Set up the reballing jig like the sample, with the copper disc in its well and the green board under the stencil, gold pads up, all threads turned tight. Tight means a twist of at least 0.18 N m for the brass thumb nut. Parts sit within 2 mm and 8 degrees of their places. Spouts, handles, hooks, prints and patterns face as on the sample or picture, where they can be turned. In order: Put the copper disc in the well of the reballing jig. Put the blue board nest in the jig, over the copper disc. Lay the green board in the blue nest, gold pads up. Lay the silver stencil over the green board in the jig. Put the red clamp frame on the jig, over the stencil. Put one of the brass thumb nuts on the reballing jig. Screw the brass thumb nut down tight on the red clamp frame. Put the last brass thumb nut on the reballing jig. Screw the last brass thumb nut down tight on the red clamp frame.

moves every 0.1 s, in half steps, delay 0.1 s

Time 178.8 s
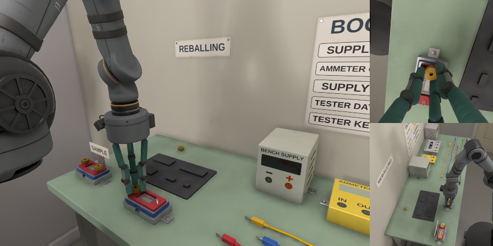C518 R463582373500600500470499595024e457453350

R498500499500498500490
hold
hold
hold
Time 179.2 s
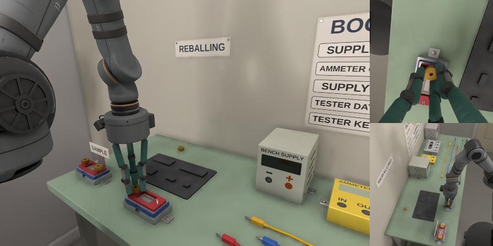C518 R463582373500600500470499595023e457453350

hold
hold
R500500500500504500500
R500500500500508500500
R498500499500512500500
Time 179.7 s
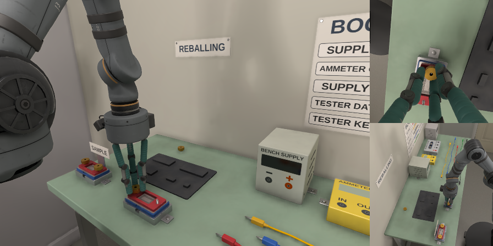C518 R463582373500600500470499595023e457453350

R498500499500514500500
hold
hold
R500500500499506502515
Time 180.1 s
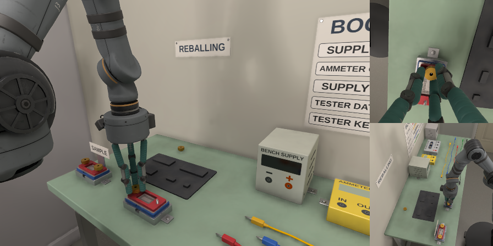C518 R463582373500600501475500597023e457453350

hold
hold
hold
hold
